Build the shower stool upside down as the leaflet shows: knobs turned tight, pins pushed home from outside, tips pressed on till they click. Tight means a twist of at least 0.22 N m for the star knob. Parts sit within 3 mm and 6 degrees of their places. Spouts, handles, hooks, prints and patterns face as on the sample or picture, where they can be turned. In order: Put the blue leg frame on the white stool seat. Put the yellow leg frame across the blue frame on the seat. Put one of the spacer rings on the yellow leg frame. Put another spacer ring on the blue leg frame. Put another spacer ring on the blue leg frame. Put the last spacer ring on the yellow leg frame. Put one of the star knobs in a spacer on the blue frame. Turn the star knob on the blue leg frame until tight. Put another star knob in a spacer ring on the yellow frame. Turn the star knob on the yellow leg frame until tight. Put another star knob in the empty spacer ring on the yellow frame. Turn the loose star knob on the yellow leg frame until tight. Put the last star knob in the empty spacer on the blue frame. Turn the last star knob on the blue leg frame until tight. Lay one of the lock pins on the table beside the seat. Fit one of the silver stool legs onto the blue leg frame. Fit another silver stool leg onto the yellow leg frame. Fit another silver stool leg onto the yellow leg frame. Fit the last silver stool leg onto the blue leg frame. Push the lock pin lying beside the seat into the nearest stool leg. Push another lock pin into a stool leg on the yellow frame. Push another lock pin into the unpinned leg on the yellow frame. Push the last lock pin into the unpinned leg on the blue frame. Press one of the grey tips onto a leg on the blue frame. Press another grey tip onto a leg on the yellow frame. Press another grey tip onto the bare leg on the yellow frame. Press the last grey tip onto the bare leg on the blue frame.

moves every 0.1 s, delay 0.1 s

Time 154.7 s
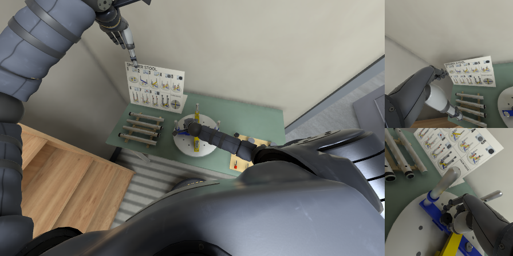C562 R490688346500600500474500597005t501532624i531559625m507544570r490541563l478540557e567626284 L443571361500600500535500406096t515512623i521394624m504394625r487393622l472396602e396552287 E480562

Rt515511498i490486494
Rt515513496i491486493
Rt515515495i492485493
Rt515517494i493484493
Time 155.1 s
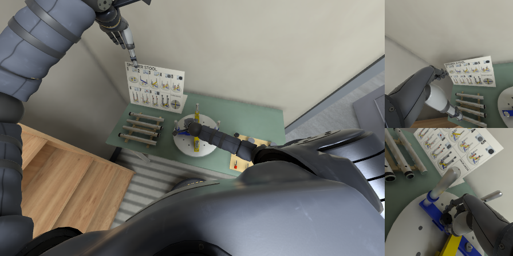C562 R490688346500600500474500597011t506527625i525562626m507544570r490541563l478540557e567626284 L443571361500600500535500406096t515512623i521394624m504394625r487393622l472396602e396552287 E480562

hold
Rt512520494i496483494
hold
Rt504500499i497502500
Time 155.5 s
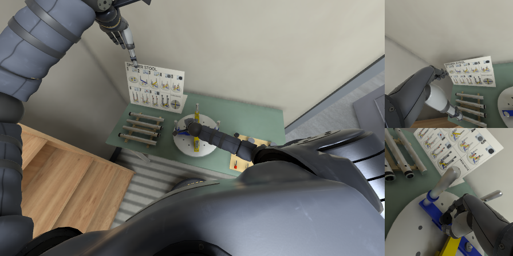C562 R490688346500600500474500597016t516524625i515565625m507544570r490541563l478540557e567626284 L443571361500600500535500406096t515512623i521394624m504394625r487393622l472396602e396552287 E480562

Rt502497499i499505500
Rt500497499i500505500
Rt494498500i505503500
Rt486502500i512499500
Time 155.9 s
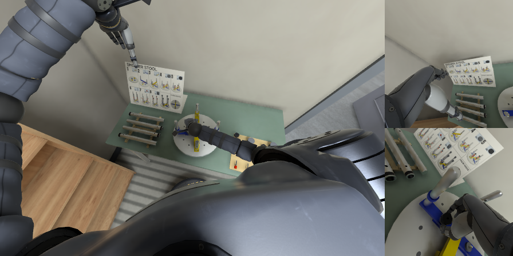C562 R490688346500600500474500597021t516521624i516570625m507544570r490541563l478540557e567626284 L443571361500600500535500406096t515512623i521394624m504394625r487393622l472396602e396552287 E480562

Rt482506500i517494500
Rt485509500i514492500
Rt495511500i505490499
Rt506514499i495486497
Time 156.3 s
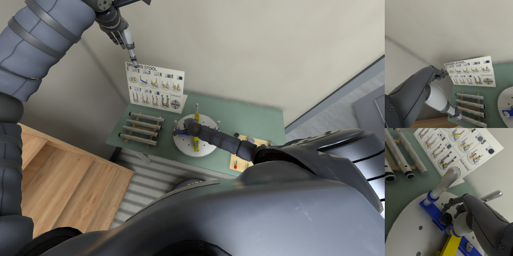C562 R490688346500600500474500597009t497529624i533562625m507544570r490541563l478540557e567626284 L443571361500600500535500406096t515512623i521394624m504394625r487393622l472396602e396552287 E480562

Rt513517498i490483495
Rt516511499i491486495
hold
Rt516511498i492486494
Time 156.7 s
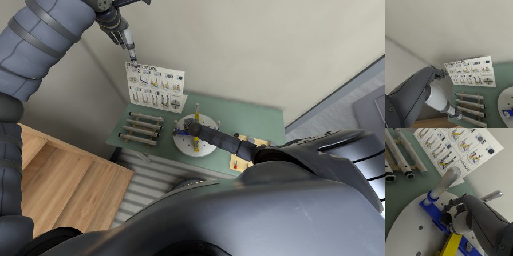C562 R490688346500600500474500597007t501530625i530560626m507544570r490541563l478540557e567626284 L443571361500600500535500406096t515512623i521394624m504394625r487393622l472396602e396552287 E480562

Rt515513497i491486494
Rt516514496i491486493
Rt516516495i491485493
Rt516518494i493484493
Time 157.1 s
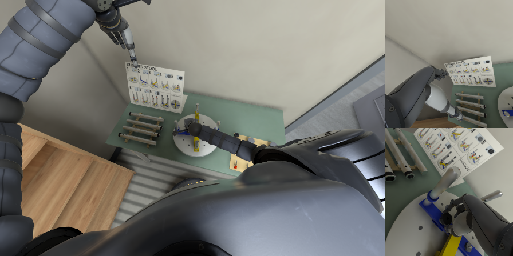C562 R490688346500600500474500597013t506526625i524563626m507544570r490541563l478540557e567626284 L443571361500600500535500406096t515512623i521394624m504394625r487393622l472396602e396552287 E480562

hold
Rt512521494i497482494
Rt505501499i496501500
Rt504498499i498504500
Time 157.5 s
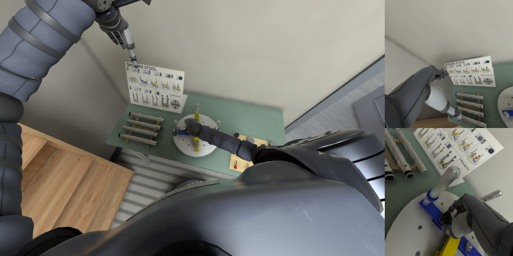C562 R490688346500600500474500597016t515523625i515565625m507544570r490541563l478540557e567626284 L443571361500600500535500406096t515512623i521394624m504394625r487393622l472396602e396552287 E480562

R499501500t503497499i500505500
Rt499498500i503503500
Rt490501500i509500500
Rt483505500i515496500
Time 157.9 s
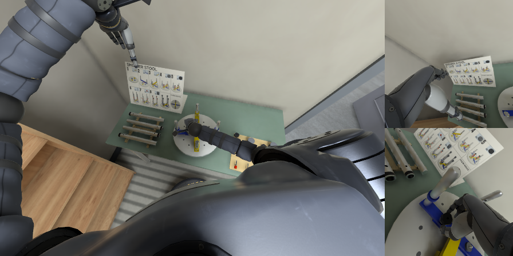C562 R490688346500600500474500597022t513520624i518570626m507544570r490541563l478540557e567626284 L443571361500600500535500406096t515512623i521394624m504394625r487393622l472396602e396552287 E480562

Rt483509500i516492500
Rt491510500i509491500
Rt502513500i499488498
Rt511516498i491484495
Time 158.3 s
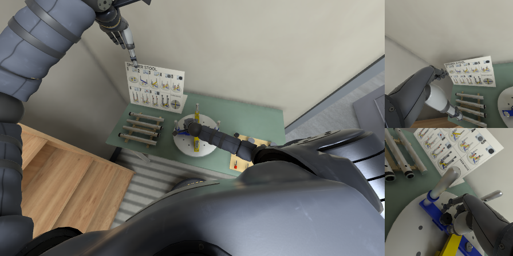C562 R490688346500600500474500597007t498531624i533561626m507544570r490541563l478540557e567626284 L443571361500600500535500406096t515512623i521394624m504394625r487393622l472396602e396552287 E480562

Rt513517497i489482493
Rt515511499i491485495
Rt515510498
Rt516511498i491485494
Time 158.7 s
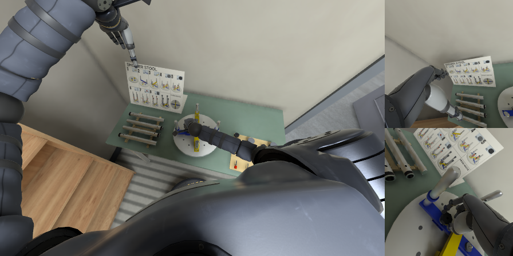C562 R490688346500600500474500597006t501532624i531561626m507544570r490541563l478540557e567626284 L443571361500600500535500406096t515512623i521394624m504394625r487393622l472396602e396552287 E480562

Rt516512497i490485493
Rt517514496
Rt516516495i493484493
R499501499500500500500t516517494i495483493
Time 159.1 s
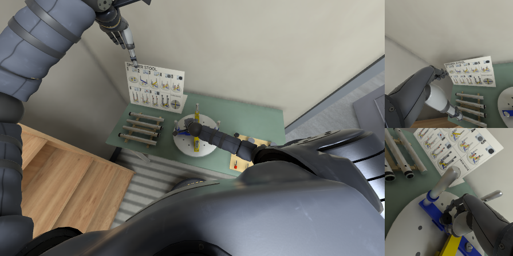C562 R491688346500600500474500597012t506527624i523564626m507544570r490541563l478540557e567626284 L443571361500600500535500406096t515512623i521394624m504394625r487393622l472396602e396552287 E480562

Ri496482493
Ri498482494
Rt508498500i497503500
Rt507495500i497506500
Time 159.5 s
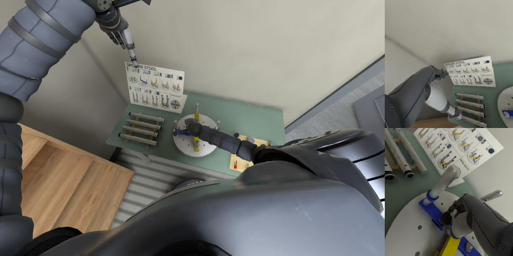C562 R491688346500600500474500597014t511525624i516564625m507544570r490541563l478540557e567626284 L443571361500600500535500406096t515512623i521394624m504394625r487393622l472396602e396552287 E480562

Rt505495500i499506500
Rt497498500i506503500
Rt487503500i514498500
Rt483508500i517493500
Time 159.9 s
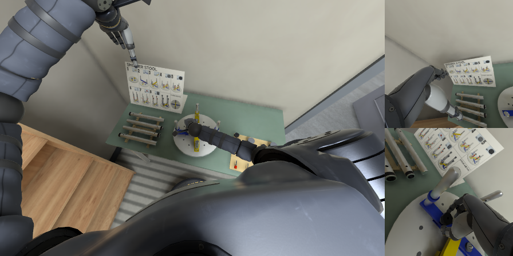C562 R490688346500600500474500597021t510521624i522569626m507544570r490541563l478540557e567626284 L444571361500600500535500406096t515512623i521394624m504394625r487393622l472396602e396552287 E480562

Rt487510500i512491500
Rt497511500i503489499
Rt508515499i494485496
Rt513517498i490483494
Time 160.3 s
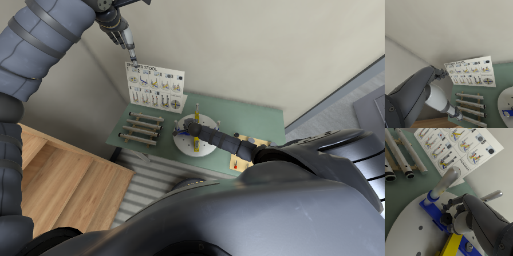C562 R490688346500600500474500597006t498531624i533560625m507544570r490541563l478540557e567626284 L443571361500600500535500406096t515512623i521394624m504394625r487393622l472396602e396552287 E480562

Rt516511499i491486495
Ri491486495
Rt516512497i491486494
Rt516513497i491486494
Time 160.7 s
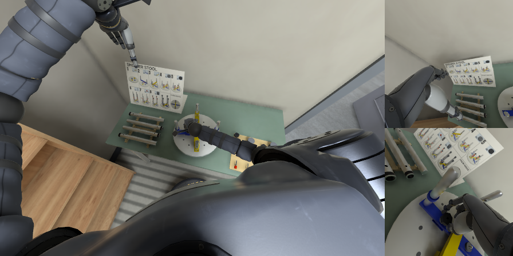C562 R490688346500600500474500597007t501530624i530560626m507544570r490541563l478540557e567626284 L443571361500600500535500406096t515512623i521394624m504394625r487393622l472396602e396552287 E480562

Rt517513496i491486493
Rt518515495i491485493
Rt518516495i492485493
Rt517517495i494484494
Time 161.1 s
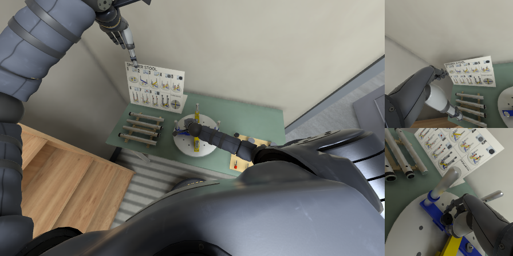C562 R490688346500600500474500596013t505526624i521564625m507544570r490541563l478540557e567626284 L443571361500600500535500406096t515512623i521394624m504394625r487393622l472396602e396552287 E480562

Rt516519495
Rt511517496i500484495
Rt510508498i499494498
Rt510497500i498504500
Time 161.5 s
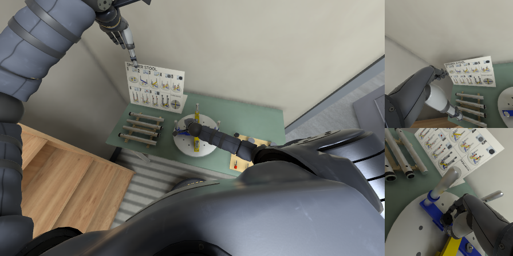C562 R490688346500600500474500596015t508525624i517565625m507544570r490541563l478540557e567626284 L443571361500600500535500406096t515512623i521394624m504394625r487393622l472396602e396552287 E480562

Rt510496500i498506500
Rt506497500
Rt501498500
Rt499499500i501501500
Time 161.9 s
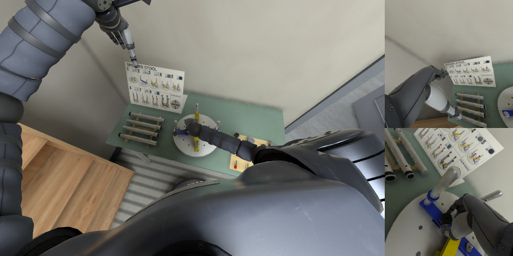C562 R490688346500600500474500597022t517520624i515570625m507544570r490541563l478540557e567626284 L443571361500600500535500406096t515512623i521394624m504394625r487393622l472396602e396552287 E480562

hold
Rt500501500i500501500m500500501
Rt499501501m500499504r500500502l500500501
Rr500499503l500499503
Rt499503500i500496500r500499503
R500500498t499506500i500495500
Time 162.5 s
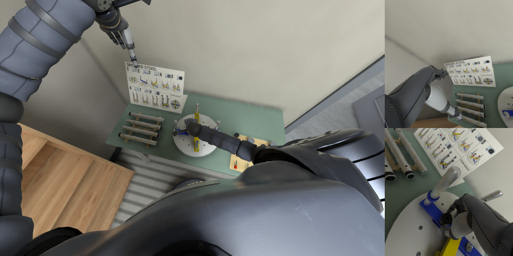C562 R490688346500600500474500597022t516521625i515571625m507543573r490541564l478540558e567626284 L443571361500600500535500406096t515512623i521394624m504394625r487393622l472396602e396552287 E480562

R499499497i500495500
R499499497500506500500t500499500
R499500498500513500500t501514496i502484495m500500499r500500499l501500499
R500501499500513500500t504529490i505469488m500500497r500500497l501500497
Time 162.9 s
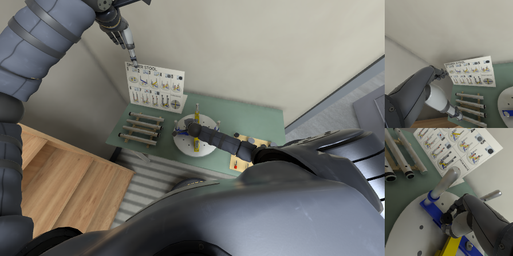C562 R490688345500600500480500598018t514524625i515569626m507543574r490540566l478539560e565627282 L443571361500600500535500406096t515512623i521394624m504394625r487393622l472396602e396552287 E480562

R500501499500510500500t505540482i507460480
R501500499500508500500t507539483m500500497r500500497l501500497
R501500499500508499500t508539483i507460480m500500497r500500497l501501497
R501500499500508499500t509538483m500500497
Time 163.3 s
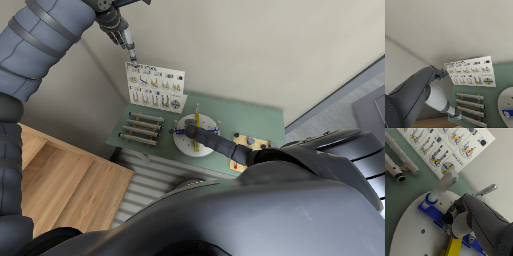C562 R490688345499600500494500600013t511527624i517568625m507543570r490540563l479539556e561629279 L444571361500600500535500406096t515512623i521394624m504394625r487393622l472396602e396552287 E480562

R501500499500508500500t510538483m500500497r500500497l500500498
R501500499500507500500m500500497r500500497l500500498
R502500499500508500500
R502500499500508499500t513538483m500500497r500501498l500501498
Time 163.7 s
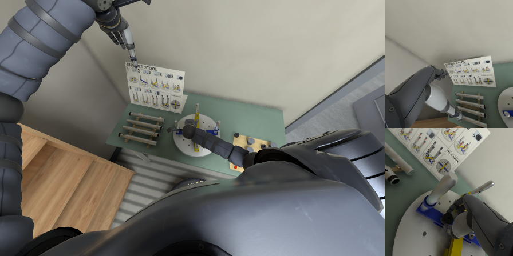C562 R490688345499600500504500600013t509527623i516568625m507543566r490540559l479540553e558629278 L444571361500600500535500406096t515512623i521394624m504394625r487393622l472396602e396552287 E480562

R502500499499508499500
R502500499499508500500e493500501
R502500499500509500500t513538482m500501499r500501499l500501499
R501500499500514499500
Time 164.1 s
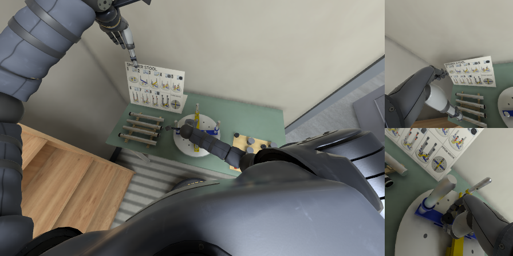C562 R490688345499600500514500599013t510527624i516568625m507543564r490541558l479541552e556630277 L444571361500600500535500406096t515512623i521394624m504394625r487393622l472396602e396552287 E480562

R501500499500519499500
R501500499500520500500t514539482m500501499r499501499
R498500499500517500500
R497500500500511500500
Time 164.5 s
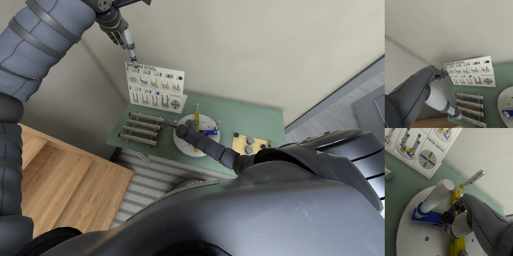C562 R490688345500600500538500592013t512528623i515567625m507545563r490542556l478541551e546630275 L443571361500600500535500406096t515512623i521394624m504394625r487393622l472396602e396552287 E480562

hold
hold
hold
R500501500500500500500
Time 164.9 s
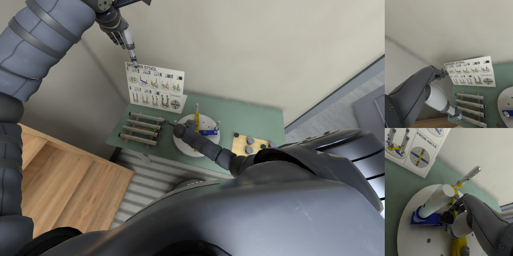C562 R490688345500600500544500590013t511528623i515567625m507545562r490542556l478541551e545630275 L443571361500600500535500406096t515512623i521394624m504394625r487393622l472396602e396552287 E480562

hold
Rt515538482i507462481r500501499
hold
R500501500500500500500
hold
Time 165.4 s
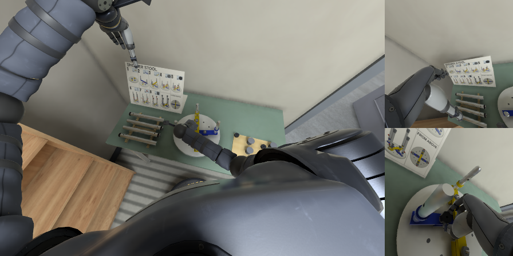C562 R491688345500600500544500590013t512528623i516566625m507545562r490543556l478541551e546631275 L443571361500600500535500406096t515512623i521394624m504394625r487393622l472396602e396552287 E480562

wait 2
Rt511528490i504472489
Rt504508498i501491498
Rt500499500i500501500
Rt500498500i500502500
Rt501498500i500503500
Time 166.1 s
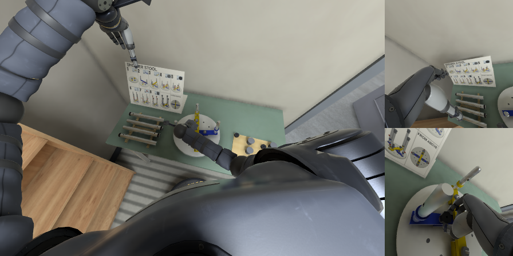C562 R491688345500600500543500590016t511526624i516568625m507545562r490543556l478541551e546630275 L443571361500600500535500406096t515512623i521394624m504394625r487393622l472396602e396552287 E480562

Rt501497500i500503500
hold
Ri500501500
Rt502498500i500499500m500499505r500498504l500499502
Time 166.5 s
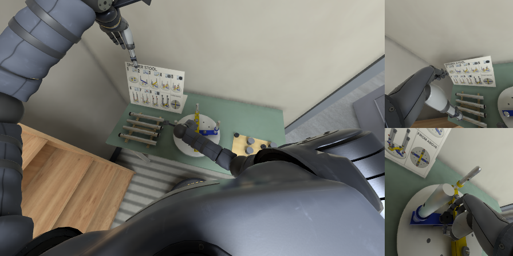C562 R491688345500600500544500590020t512523624i516572625m507545562r490543556l478541551e546630275 L443571361500600500535500406096t515512623i521394624m504394625r487393622l472396602e396552287 E480562

Ri499500500m500498507r500499504l501498505
Rt502499501m500498508r500498507l500499504
Rm499500506
Rt501500501m499500505r500500504l500500502
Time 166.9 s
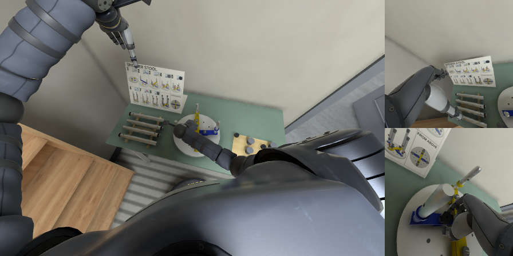C562 R491688345500600500544500590021t514521624i515571625m507543570r490541562l478540555e546630275 L443571361500600500535500406096t515512623i521394624m504394625r487393622l472396602e396552287 E480562

R500501500500499500500t501500500i500501500m500500502r500500502
R498500500500497501500m500500502r500500502
R497500501500492501500r500500502l500500502
R497500501500484500500
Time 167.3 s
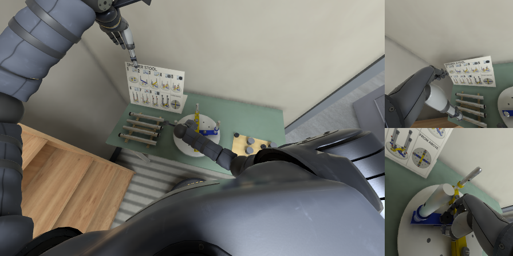C562 R490688345500600500539500592021t515521624i515573625m506543574r490540565l478540557e547630275 L443571361500600500535500406096t515512623i521394624m504394625r487393622l472396602e396552287 E480562

R498500501500478500500r500500501
R499500501499476500500l501500501
R499500501499477501500
R499501501500482501500
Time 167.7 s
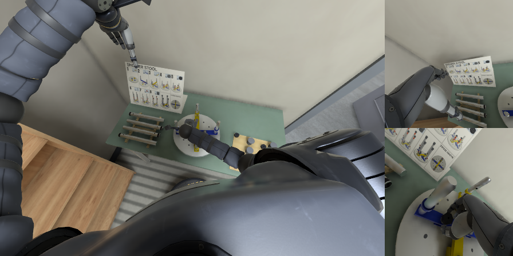C562 R489688345500600499506501600021t515521624i515573625m506543574r490540566l479540559e556629278 L443571361500600500535500406096t515512623i521394624m504394625r487393622l472396602e396552287 E480562

R499501500500489500500l500499501
R499501500500494500500
hold
hold
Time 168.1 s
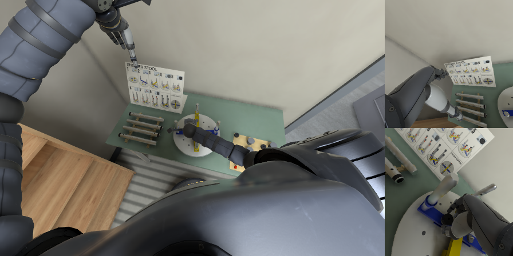C562 R489688345500600499495501600021t515521624i515573625m506543574r490540566l478539560e560629279 L443571361500600500535500406096t515512623i521394624m504394625r487393622l472396602e396552287 E480562

hold
R502501500t500505500i500495500
R503501499
R502502499501505500500i500495500
R501502500501510500500t500499500e492502497
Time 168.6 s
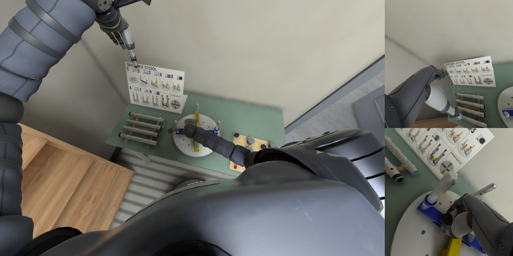C562 R490688345500600500498500600017t515524625i515569626m506543574r490540566l478539560e560629279 L443571361500600500535500406096t515512623i521394624m504394625r487393622l472396602e396552287 E480562

R500501500500514500500t501515496i502485496m500501499r500500499l501500499
R500501500500515500500t503530490i504471489m500500497r500500497l501500497
R500501500500516500500t505538485i505465484m500500497e487501501
R501501500500516500500t508540482i507462481m500500497r500500497l501500497e490499507
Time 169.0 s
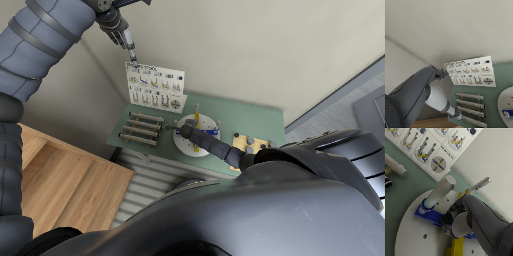C562 R490688345499600500519500598015t511526624i516567625m506543571r490540564l479539558e554630277 L444571361500600500535500406096t515512623i521394624m504394625r487393622l472396602e396552287 E480562

R502501499500516499500i506463482m500500497r500500497l501501497
R501501499500515499500t512540482m500500497
R502501499500514499500m500500497r500500497l500500498
R503501499500512500500t514539483m500500497r500500497l500500498
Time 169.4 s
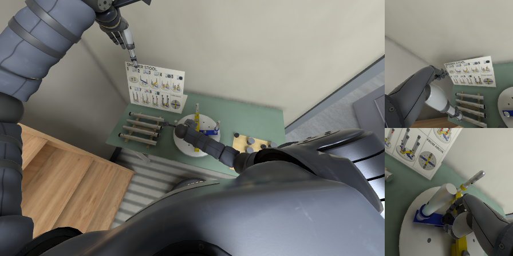C562 R490688345499600501539500592013t508527623i518567625m506543568r490540561l479540555e548630278 L444571361500600500535500406096t515512623i521394624m504394625r487393622l472396602e396552287 E480562

R503501499499508500500
Rt513538483i504463482m500500497r500501497l500501498
hold
hold
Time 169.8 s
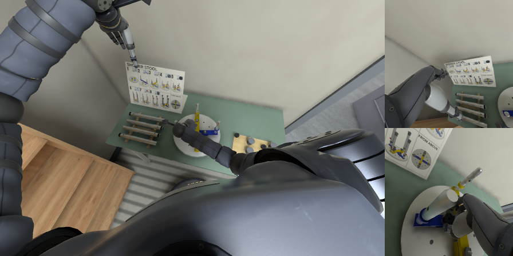C562 R489688345499600500544500590013t511528623i518567625m506543564r490541557l479540552e546630277 L444571361500600500535500406096t515512623i521394624m504394625r487393622l472396602e396552287 E480562

R501501499500500500500t514538482m500501498r499501499l500501499
hold
hold
Rm500501500r500502499
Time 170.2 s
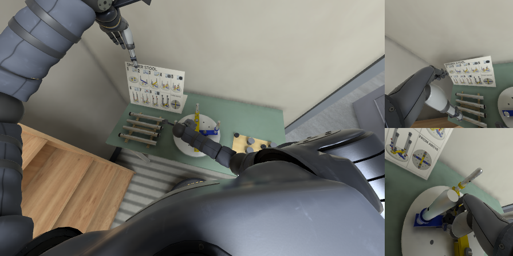C562 R489688346499600500544500590013t513528623i517566625m506544563r490542556l478541551e546630278 L444571361500600500535500406096t515512623i521394624m504394625r487393622l472396602e396552287 E480562

R500501500500500500500
hold
hold
hold
R500501500500500500500
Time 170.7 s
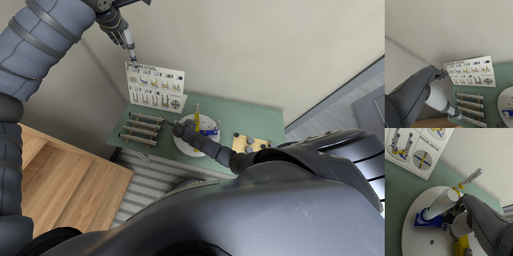C562 R489688346499600501543500590013t514528623i517566625m506545563r490543556l478541551e546630278 L443571361500600500535500406096t515512623i521394624m504394625r487393622l472396602e396552287 E480562

hold
Rt512538482l500501500
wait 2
Rt506522493i502479493
Rt500502500i500498500
Rt499499500i500501500l500499500
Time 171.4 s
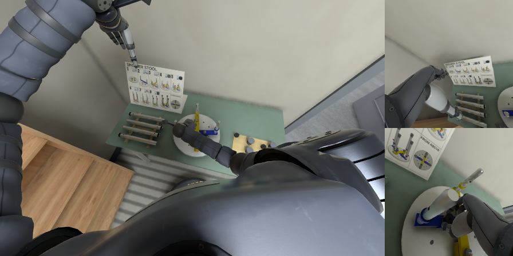C562 R489688346499600501542500591013t515528624i516566625m506545563r490543556l478542551e546630278 L443571361500600500535500406096t515512623i521394624m504394625r487393622l472396602e396552287 E480562

Rt499498500i500502500
Rt500497500i500503500
hold
Ri500502500
Rt500497500m500499502r500499501l501500501
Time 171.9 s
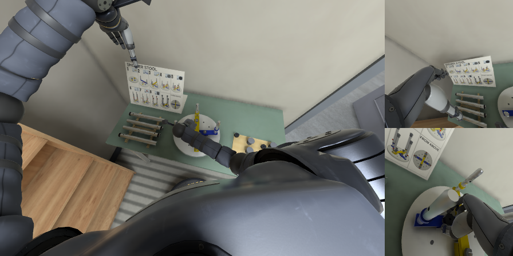C562 R489688346499600501543500590020t514523624i516571625m506545563r490543556l478541551e546630278 L443571361500600500535500406096t515512623i521394624m504394625r487393622l472396602e396552287 E480562

Ri499500500m500499505r500499502l501498503
Rt501499500i499500500m500498507r500498506l501498505
Rm500499507r500499504l500499503
Rm500500506r500499507l500500502
Rr500499505l501500502
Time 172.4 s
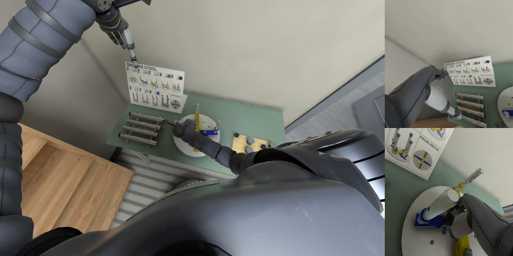C562 R489688346499600501543500590021t515522624i516571625m506543570r490541561l478539555e546630278 L443571361500600500535500406096t515512623i521394624m504394625r487393622l472396602e396552287 E480562

R501501499500498499500i500501500r500499503l501500502
R504501498499494499500m500500501r500500502
R506501498499489499500m500500501r500500501l500500502
R505501499500485499500
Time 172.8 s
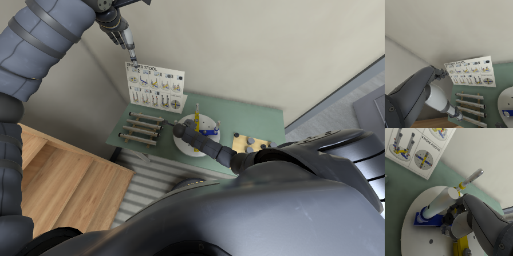C562 R490688345500600500538500593021t515522624i516572625m506543573r490540566l479539557e549630278 L444571361500600500535500406096t515512623i521394624m504394625r487393622l472396602e396552287 E480562

R503501499500484500500l500500502
R501501499500484500500
R501501499500485500500
R501501499500485500500
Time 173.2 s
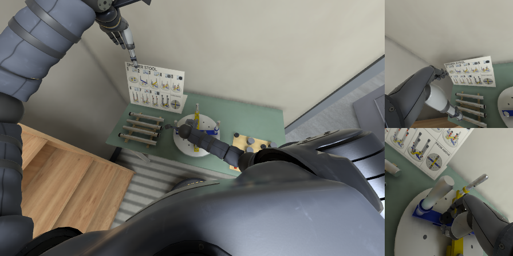C562 R490688345500600500515500599021t515522624i516572625m506543574r490540566l478539559e557629279 L443571361500600500535500406096t515512623i521394624m504394625r487393622l472396602e396552287 E480562

R501501500500485500500
R502501500500484499500
R501500500500487500500
hold
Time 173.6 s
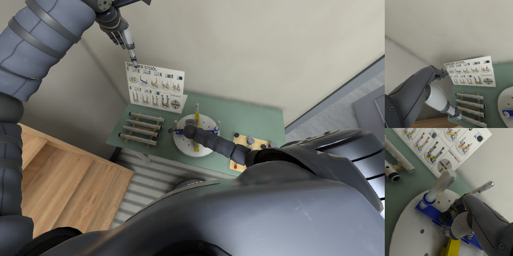C562 R491688345502600500493500600021t515522624i516573625m506543574r490540566l478539559e564628281 L443571361500600500535500406096t515512623i521394624m504394625r487393622l472396602e396552287 E480562

hold
R500501499500500500500
hold
R499502500t500504500i500495500e501498504
